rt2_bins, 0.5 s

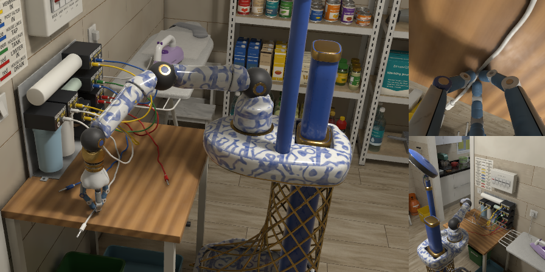R 518 396 15, 1 -1 -100, -100 -4 -1, 8, tips 0 -11 147, 10 6 147, -12 7 147. Base. Camera -40 1747 1075, 14 -87 -48, -98 -18 4

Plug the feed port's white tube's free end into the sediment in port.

0 128 128 128 128 128 128 255 128 130 128 123 125 129 128 128 129 128 128 128
